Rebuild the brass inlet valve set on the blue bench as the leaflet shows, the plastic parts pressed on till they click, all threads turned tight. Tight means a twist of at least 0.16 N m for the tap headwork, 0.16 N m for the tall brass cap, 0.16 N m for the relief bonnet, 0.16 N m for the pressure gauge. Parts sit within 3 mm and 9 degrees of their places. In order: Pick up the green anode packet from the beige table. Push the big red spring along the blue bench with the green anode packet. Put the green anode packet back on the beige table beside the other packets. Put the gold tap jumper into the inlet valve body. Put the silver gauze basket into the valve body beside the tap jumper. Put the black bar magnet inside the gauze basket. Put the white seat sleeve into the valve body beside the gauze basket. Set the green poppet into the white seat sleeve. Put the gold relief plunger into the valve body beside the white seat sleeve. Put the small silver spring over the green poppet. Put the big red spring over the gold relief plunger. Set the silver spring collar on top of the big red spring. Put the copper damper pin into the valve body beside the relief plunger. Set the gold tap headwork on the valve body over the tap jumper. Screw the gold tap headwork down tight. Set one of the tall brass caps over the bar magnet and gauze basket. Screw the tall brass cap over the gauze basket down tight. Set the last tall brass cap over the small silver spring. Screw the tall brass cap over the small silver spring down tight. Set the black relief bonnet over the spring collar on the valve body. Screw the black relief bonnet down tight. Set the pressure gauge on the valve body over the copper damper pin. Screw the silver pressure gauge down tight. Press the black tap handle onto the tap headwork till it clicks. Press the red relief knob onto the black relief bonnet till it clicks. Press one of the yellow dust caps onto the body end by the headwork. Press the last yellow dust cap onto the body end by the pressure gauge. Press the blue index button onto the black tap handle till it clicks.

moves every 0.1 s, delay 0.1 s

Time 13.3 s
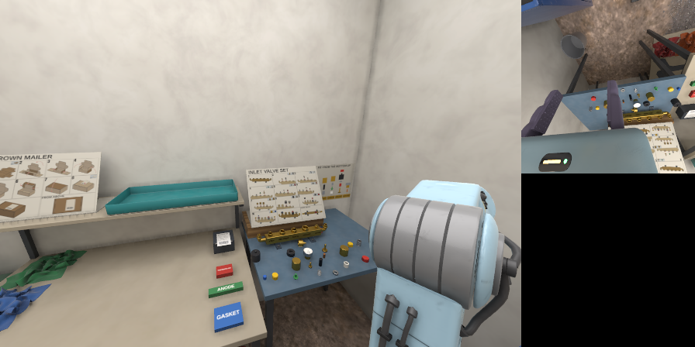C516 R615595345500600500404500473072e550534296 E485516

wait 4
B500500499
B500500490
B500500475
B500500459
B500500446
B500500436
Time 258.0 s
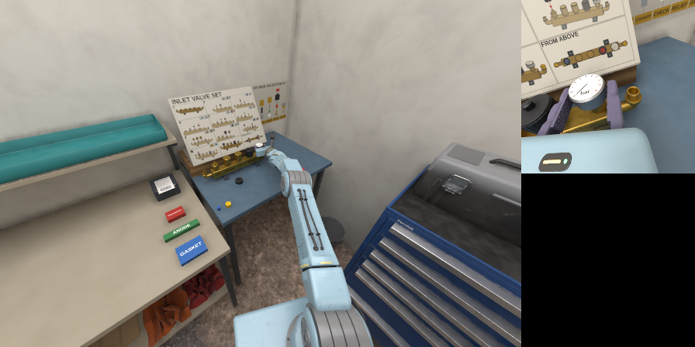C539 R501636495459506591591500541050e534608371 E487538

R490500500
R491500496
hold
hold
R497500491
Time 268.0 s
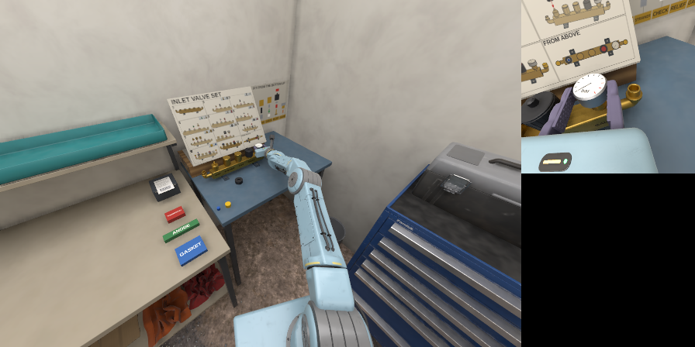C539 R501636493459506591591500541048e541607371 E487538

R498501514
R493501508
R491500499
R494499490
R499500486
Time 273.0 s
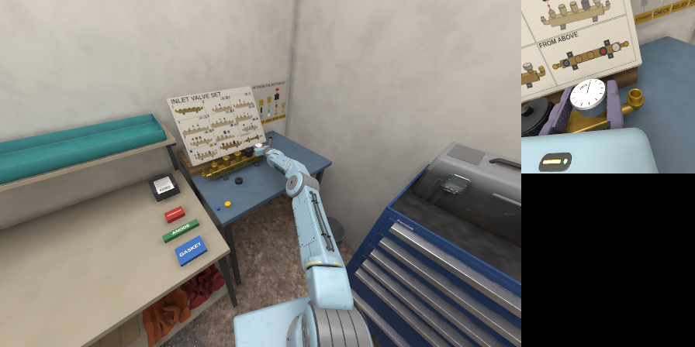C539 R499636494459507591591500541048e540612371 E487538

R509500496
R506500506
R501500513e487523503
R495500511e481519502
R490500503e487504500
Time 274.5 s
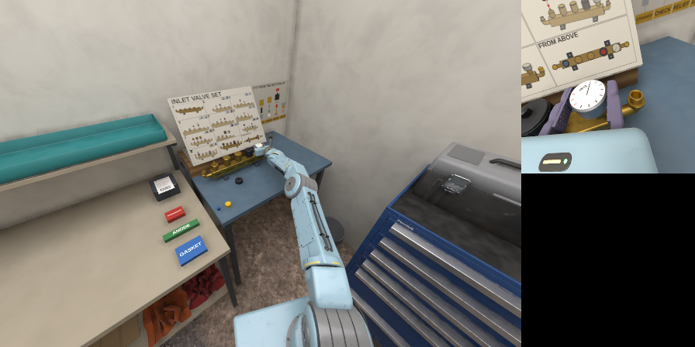C539 R499636495459507591591500541048e539614371 E487538

R503500488
R509500494
R507499504
R501501513
R495501511
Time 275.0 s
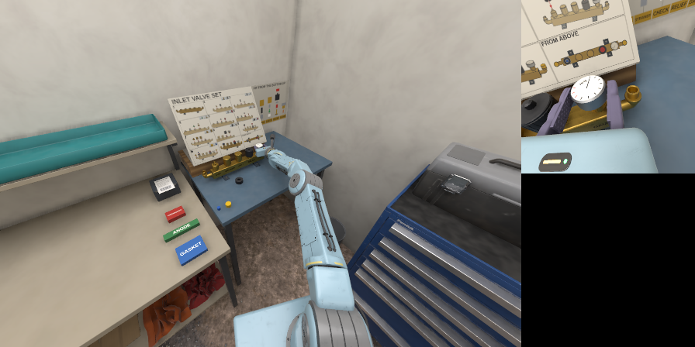C539 R501636494458507591591500542050e543609371 E487538

R491501504
R492499495
R497499488
R501499487
R503500492
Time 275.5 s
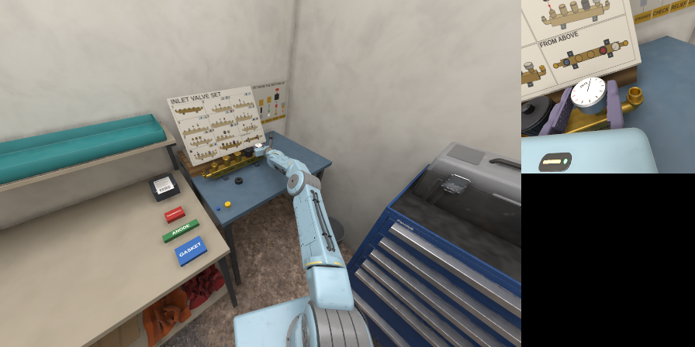C539 R500636493460507591592500540048e541610371 E487538

R502500498500497500503e502500500
R500500501500494500500e499507501
R498500503500492500500
R498500505500491500500
R497501504500490500500
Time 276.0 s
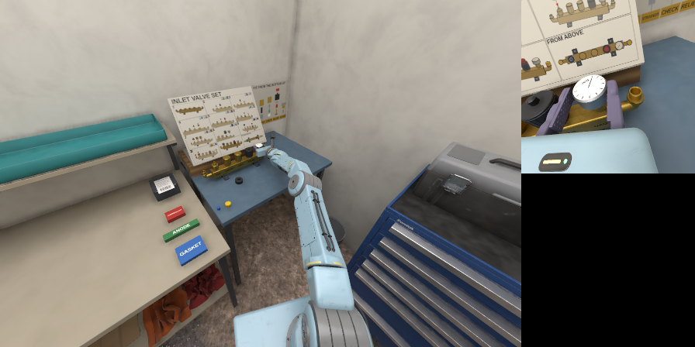C539 R500635494452506587587500548051e542611371 E487538

R496501501
R496500499
hold
R498500499500499500500
hold
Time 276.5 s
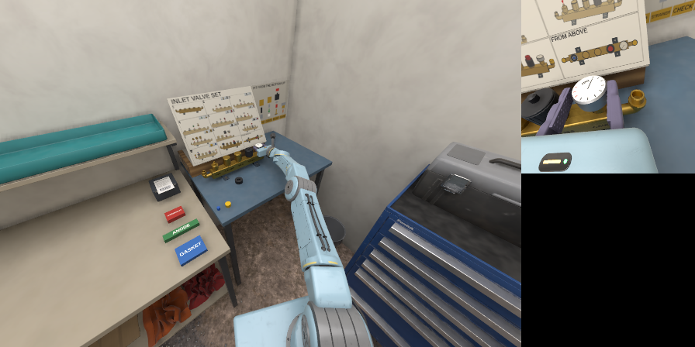C539 R500636494446507584584500554051e539617372 E487538

R498500499500500500460
R498500499500500500460
R498500499500500500460
R498500499500499500460
R498500499500499500490
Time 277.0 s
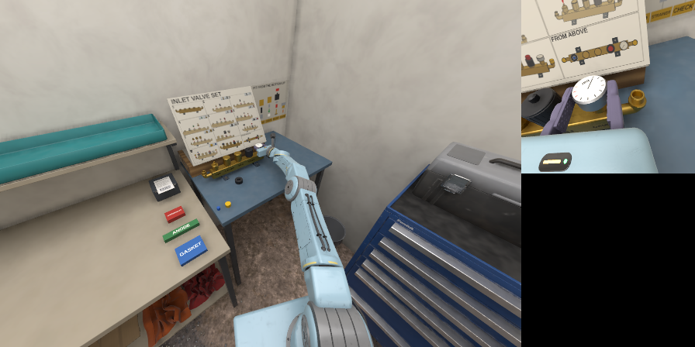C539 R500636494446507584584500554046e539617372 E487538

R498500499500500500490
R498500499500500500490
hold
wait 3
R500499500501503500500
R500499499500506500500
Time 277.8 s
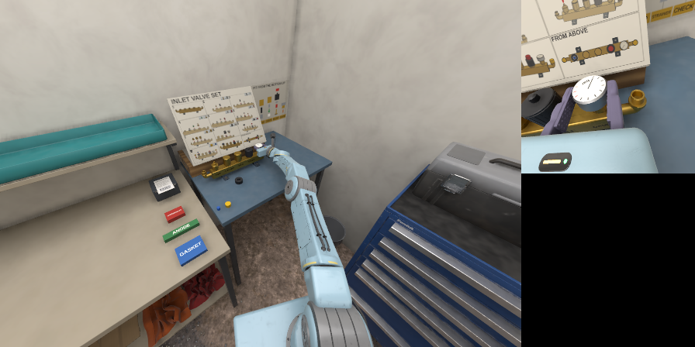C539 R500636494446507584584500555046e539617372 E487538

R500499499500508500500
R499499499500508500500
hold
hold
hold
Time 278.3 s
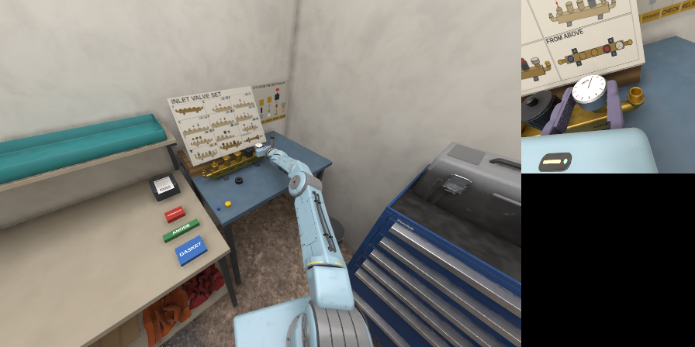C539 R500636493453507588588500547046e543612371 E487538

R499499500500505500500
R499499500500508500500
R498499499500510500500
R499499499500509500500
R499499499500506500500
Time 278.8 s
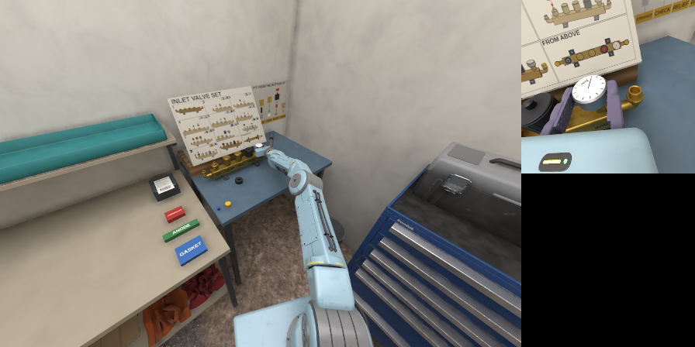C539 R500636493460506591592500540047e542609371 E487538

hold
hold
hold
R498500500500505500500
R499499499500508500500
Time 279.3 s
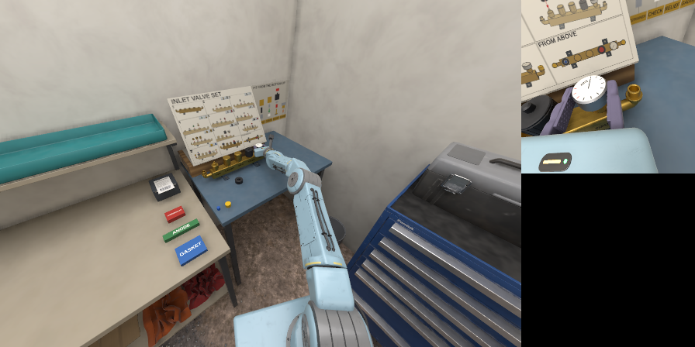C539 R500636493464507593593500536047e541607371 E487538

R499500499500509500500
R499499498500508500510
hold
hold
R499500499500501500500
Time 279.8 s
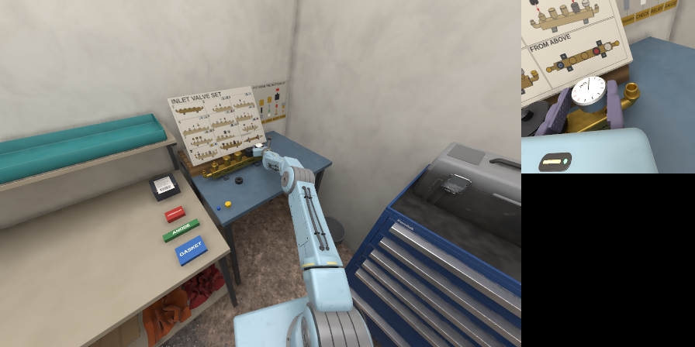C539 R501636493475506597597500525057e534603370 E487538

R500500498
R502499490
R504499480
R505498470499500500494
R504499467498500499500
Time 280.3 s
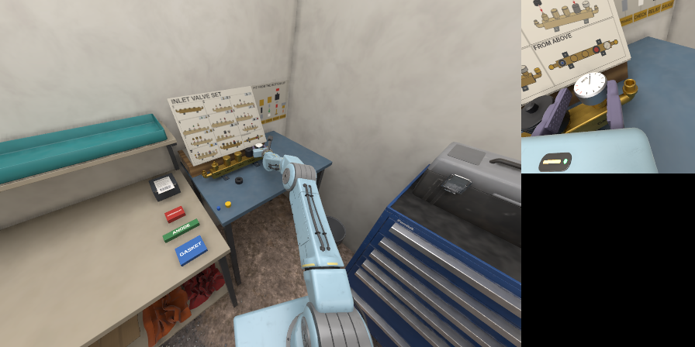C539 R502635489475506597597500525057e535597369 E487538

R498503469493499497500
R488509472487497496513e493469487
R481511474484496495500e478471486
R481511475484497494500e472474485
R481510475484497494500e476478485
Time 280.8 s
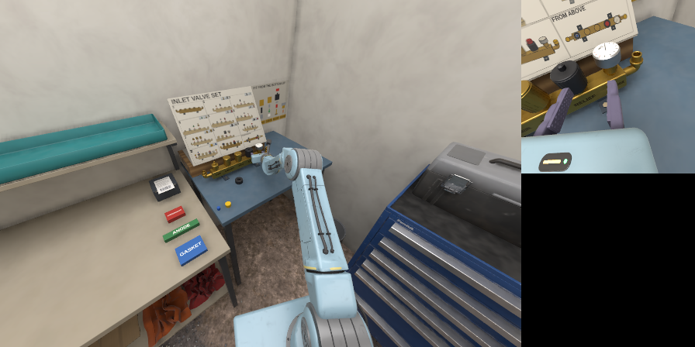C539 R499638473472523593596499529059e533579362 E487538

R482510475483497495500e482481487
R481510475483497494500e485484488
R481511475483497494500e487487490
R481511475483497495500e492490492
R482510475484497495500
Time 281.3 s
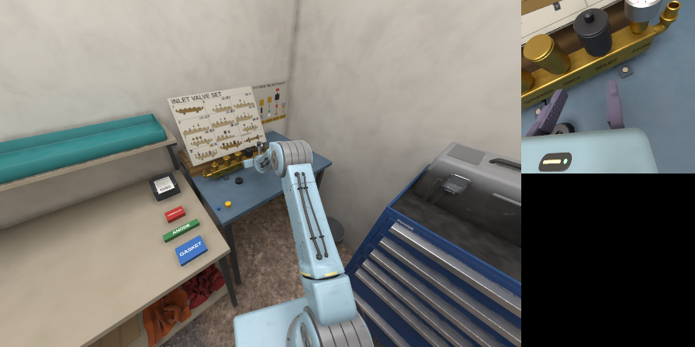C539 R489644459471552580594497535063e523569355 E487538

R482510475484496494500
R482510475483496494500e511498501
R482509474483497495500e514502504
R483509476485497495500e513505506
R487512482488497496500e510508507
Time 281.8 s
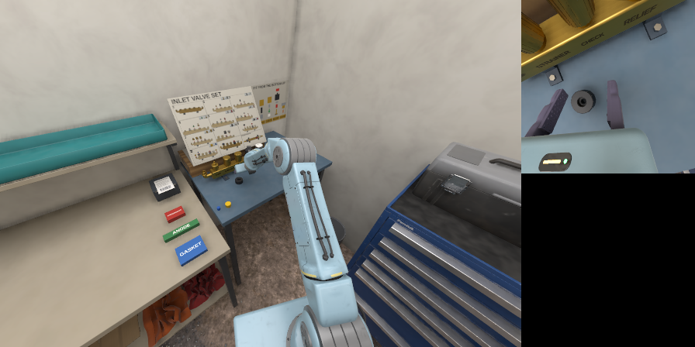C539 R479649445474577559591499542063e525567354 E487538

R492513489492498497500e507509507
R496508494e504506504
R498502498499500500500
hold
hold
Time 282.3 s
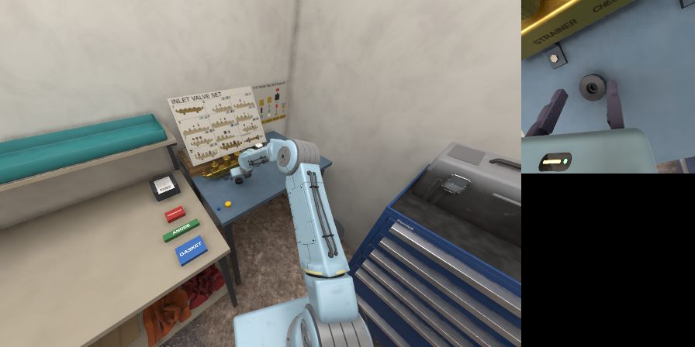C539 R475653439477585548590500544063e528570356 E487538

hold
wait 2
R498507499500500500492
R496513498e500508505
R497517499
R499515500500500500494
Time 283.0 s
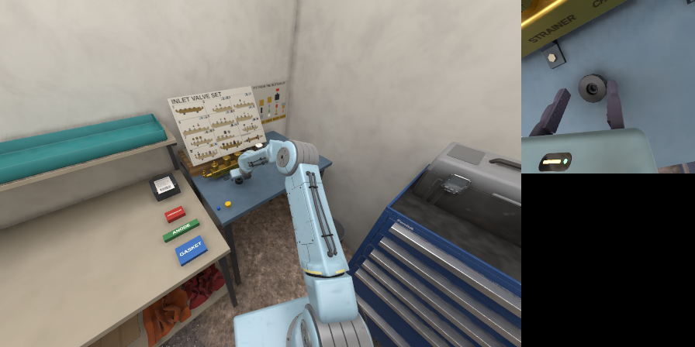C539 R474656438476585548590500544055e528571357 E487538

R499510499
R498503499
hold
hold
R500500500500500500460
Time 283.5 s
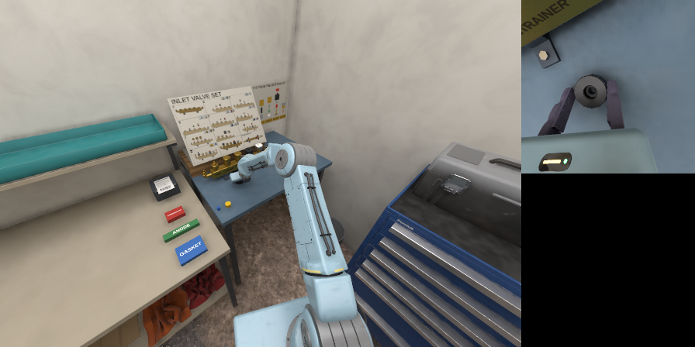C539 R474660438476585548590500544049e527574358 E487538

R500500500500500500460
R500500500500500500460
R500500500500500500490
R500498500500500500490
R500489500500500500490
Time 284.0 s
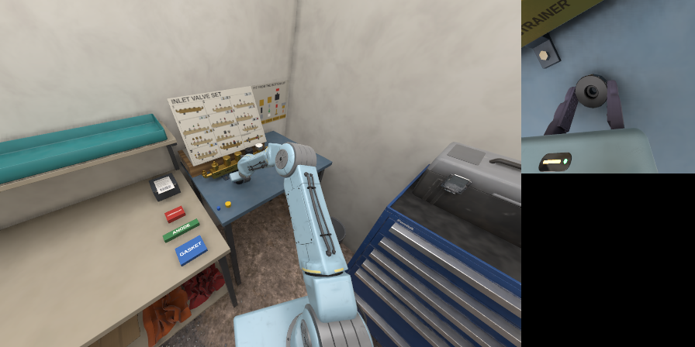C539 R474660438476585548590500544043e527574358 E487538

R499478500
R495468501
R490463503
R479462506500499500500e500499500
R470465509500498500500e492508504
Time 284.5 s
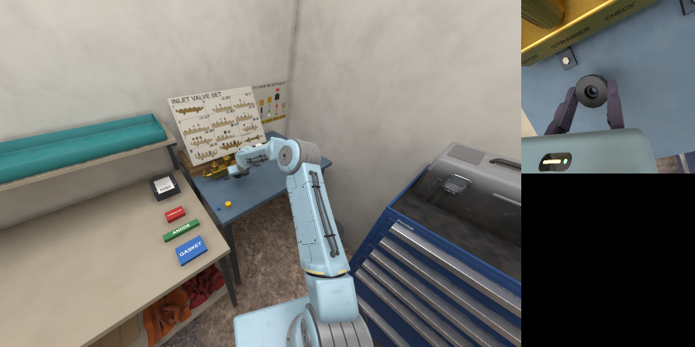C539 R471647439476585548590500544043e528569356 E487538

R465467510500498500500e486514506
R462467509500497500500e482519507
R464467510e476522507
R465471510500498500500e469524506
R467480510501498500500e465528504
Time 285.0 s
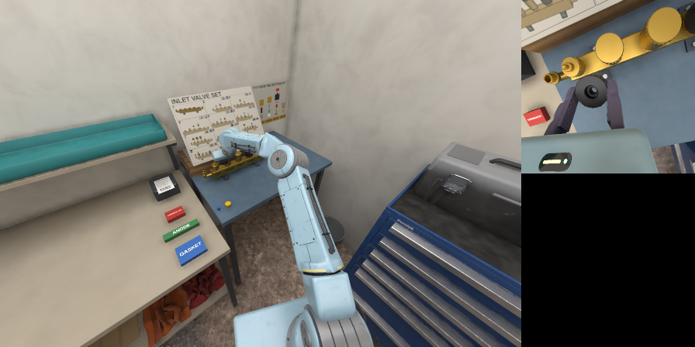C539 R453629443474585546588500548043e521577359 E487538

R470492509501498500500e463532503
R481509506e477526503
R493519502
R499516501
R500507500
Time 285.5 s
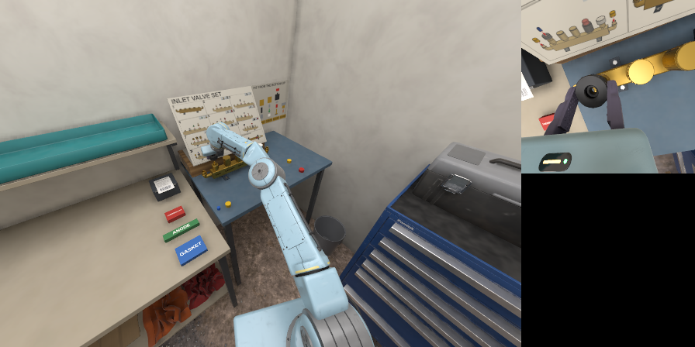C539 R441627447473585546586500550043e507590361 E487538

hold
hold
hold
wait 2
R499503500
R498507500
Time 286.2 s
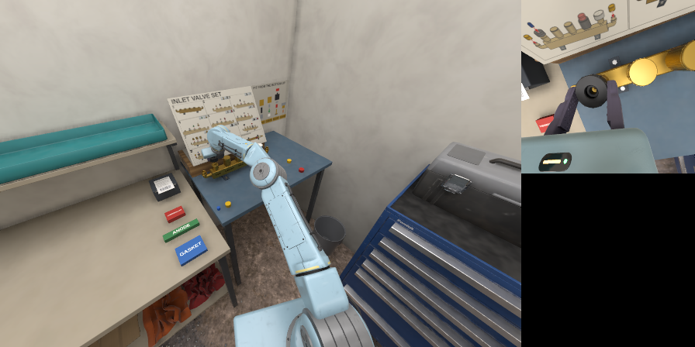C539 R441629447473584546586500550043e508590361 E487538

R499510500
R500510500
R500510500
R499510500
R500511500
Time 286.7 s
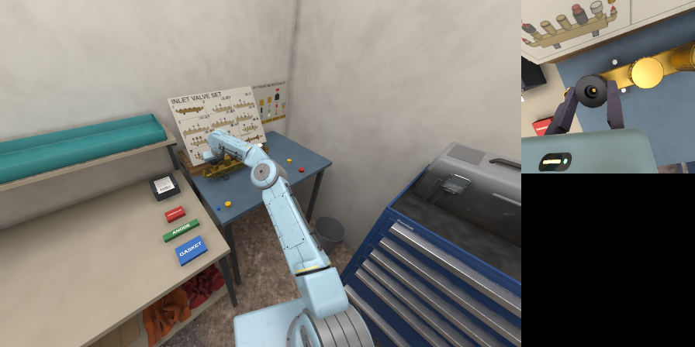C539 R440633447473584547587500550043e509591362 E487538

R500514500
R499514500
R499514500
hold
hold
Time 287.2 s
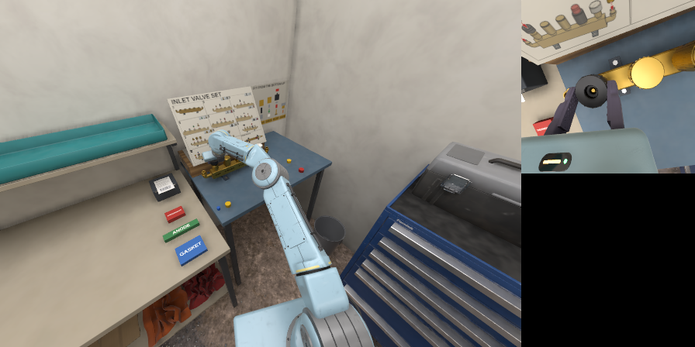C539 R440634447471583547587501550043e509591362 E487538

R499508500
R499503500
R499498500499499498500
R499494500
R499493500
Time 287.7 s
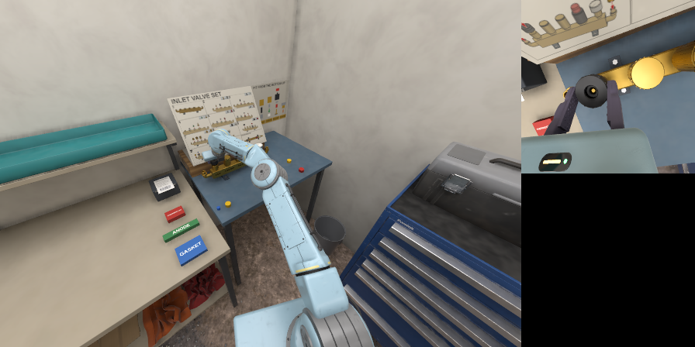C539 R441633447473585546586501550043e509592362 E487538

hold
hold
R499496500
R499499500501500500510
R499500500501500500508
hold
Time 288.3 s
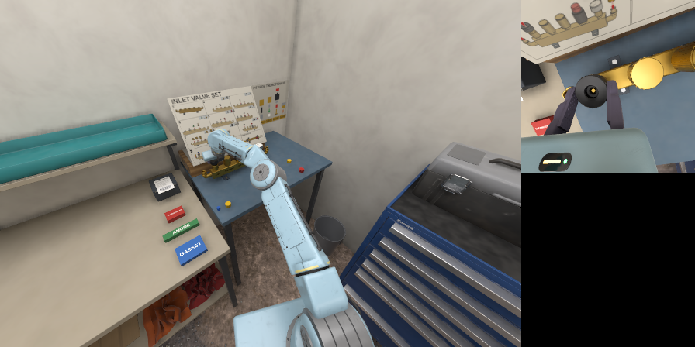C539 R441634447473585546586500551045e508592362 E487538

hold
R499500499500500501503
R500500500
R501498501
R501489501
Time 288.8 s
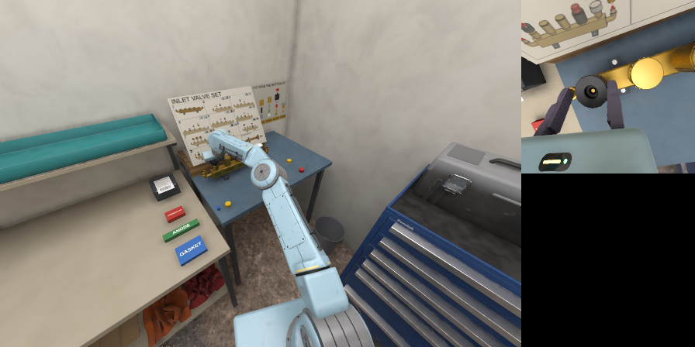C539 R441633447473584546586500551054e509592362 E487538

R503478500
R511474501501501500500
R523478503501503500497
R538492505502504501500
R547505505503505501500
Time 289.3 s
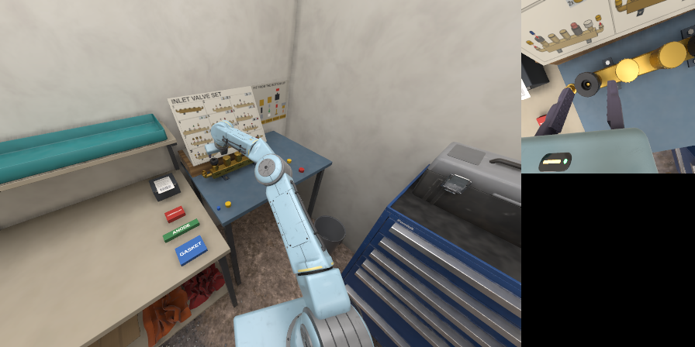C539 R448623448474584548588500548051e512587361 E487538

R554512506504505501500
R553513506504505501500
R553512506503505501500
R553513506503505501500
R553513506504505501500
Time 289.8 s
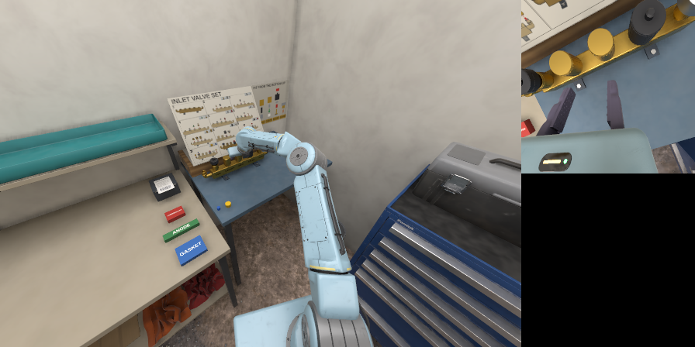C539 R476629452477580556592498540051e536576360 E487538

R553513505504506501500
R552512505503506501500
R553512506503505501500
R553512506504505501500
R552512506504505501500e528500495
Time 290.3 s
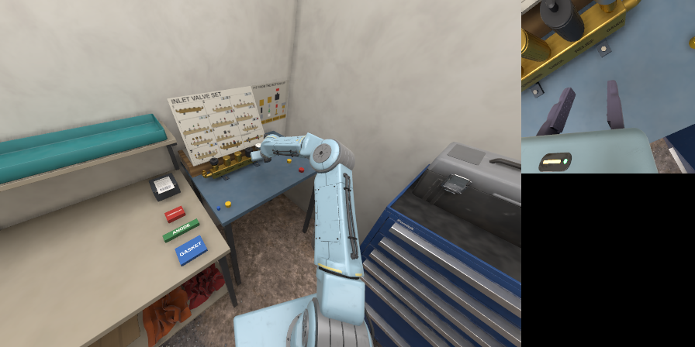C539 R505636455482575564595498530051e553571357 E487538

R553513506503505501500
R553514506503505501500
R552512505504505501500
R553512505504506501500
R554512506504506501500
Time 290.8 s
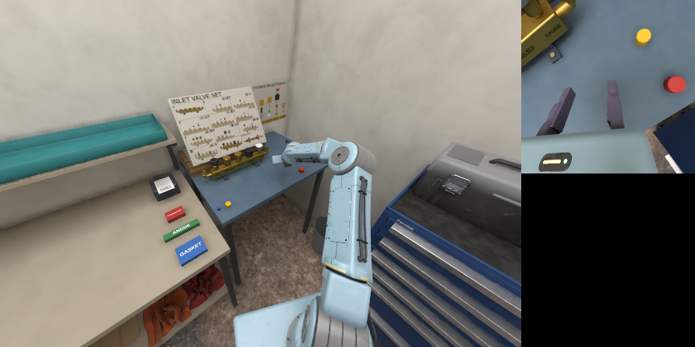C539 R533643459487570570598498520051e566572355 E487538

R553512506504505501500
R553513506504505501500
R551513505503505501500
R538513504502504501500
R526513503502503501500
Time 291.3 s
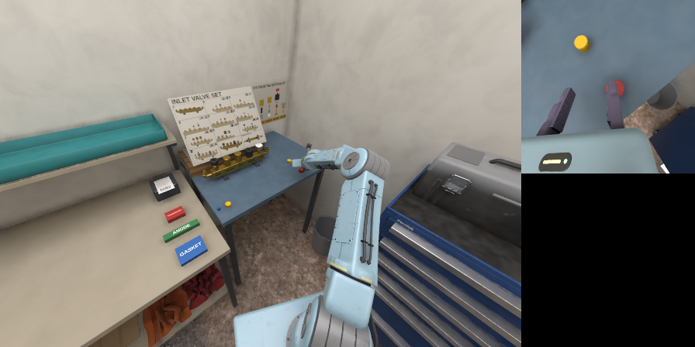C539 R561650462492565575599500510051e576577353 E487538

R512509501
hold
hold
hold
hold
hold
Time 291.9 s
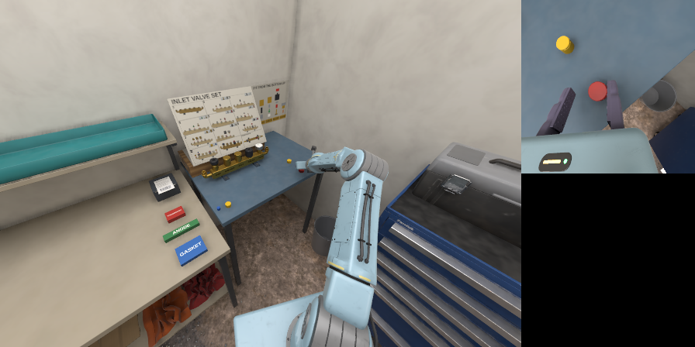C539 R566653463493564576600500509051e577578354 E487538

hold
R498507500500500500492e483498505
R496513500e466496511
R496514501e466499511
R500512501500500500494e474502509
R500508500e485502505
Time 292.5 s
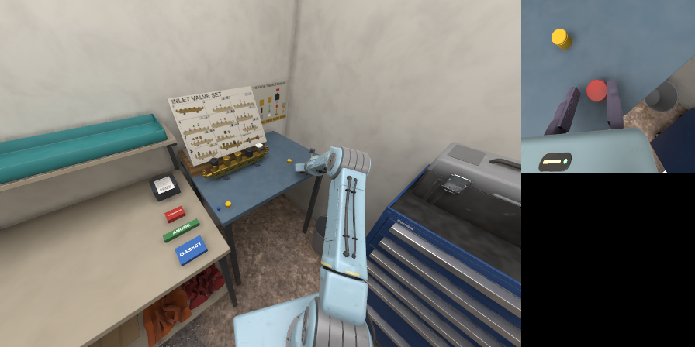C539 R565658463493564577600500509041e566577358 E487538

R498502500e492500502
Re497500500
Re499500500
Re500500500
R499500500500500499463e500500500
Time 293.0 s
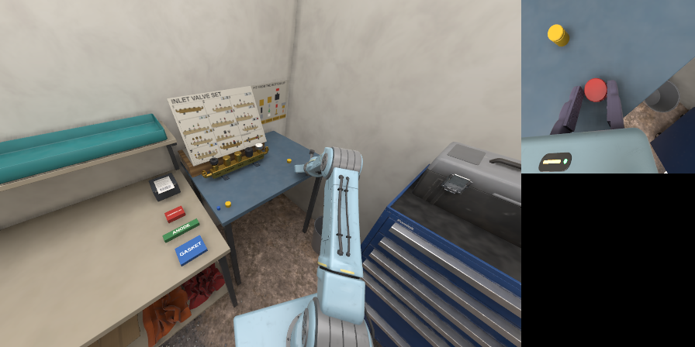C539 R564659463493564576600500509037e562578359 E487538

hold
R500500500500500500500
hold
hold
hold
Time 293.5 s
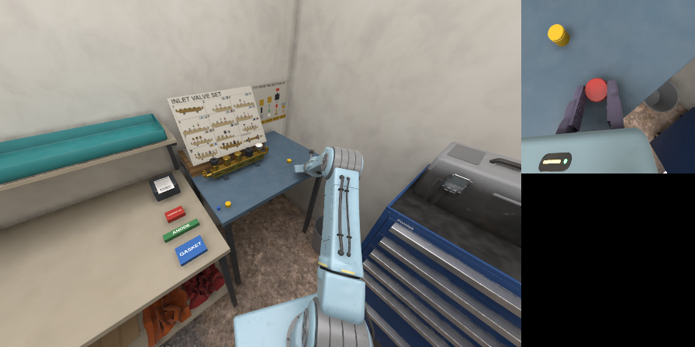C539 R564659463493564576600500509031e562578359 E487538

R499499500
R494492501
R485485503500499500500
R472480507500498500500e517498494
R460480510500497500500e515502497
R455480510500496500500e503503501
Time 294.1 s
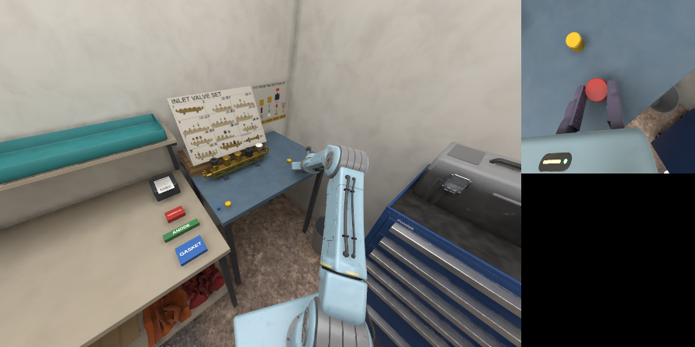C539 R557654465492564576599500510031e566576357 E487538

R451479511501496500500e494504504
R451479511500497501500e488504505
R451479511500497501500e484505507
R451479511500496500500e481506508
R452479511500496500500e478508509
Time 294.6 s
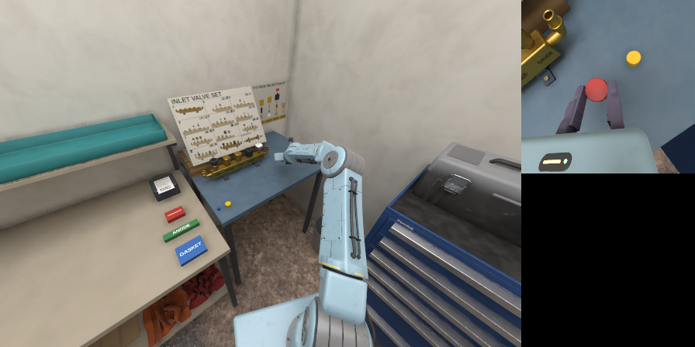C539 R532643470487564576599500517031e562579359 E487538

R452480511500497500500e476509509
R452479511501497500500
R452479511501496500500
R452480511500496500500
R451479512500497500500
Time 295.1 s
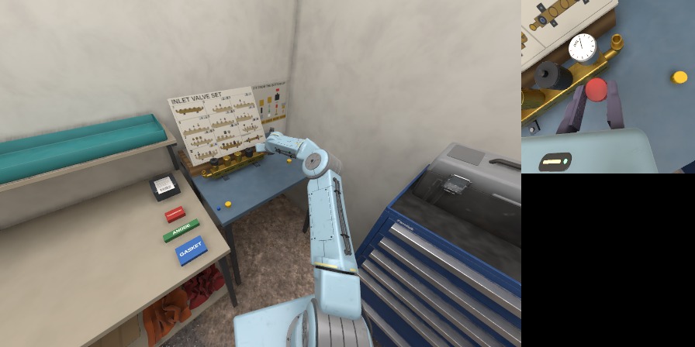C539 R505632475482564575597500523031e549584364 E487538

R453481511500497500500
R465493508
R480507504501499500500
R492508502501499500500
R497503501
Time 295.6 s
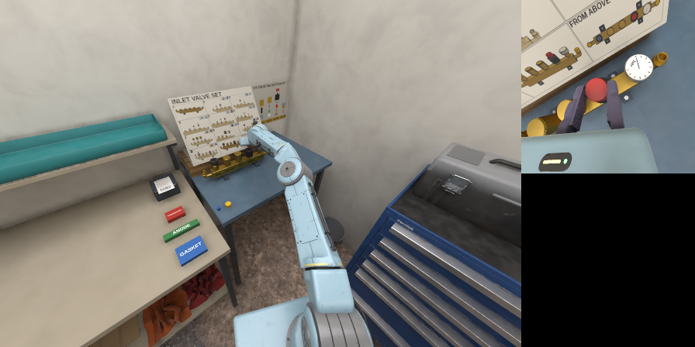C539 R484626479479564574596500528031e530595368 E487538

hold
hold
hold
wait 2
R501503500
R501507501
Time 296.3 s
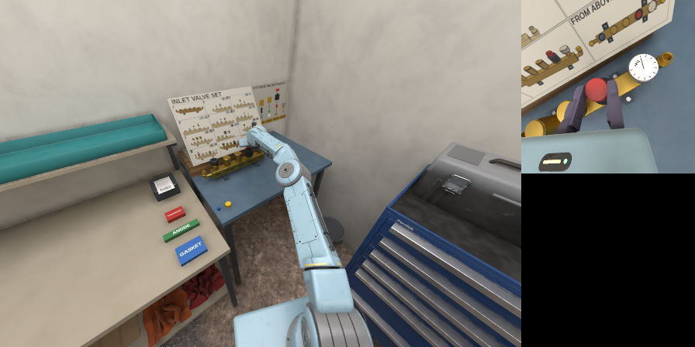C539 R484627480478564574596500528031e530596368 E487538

R501510501
R500511500
R500510500
R500509500
R500512500
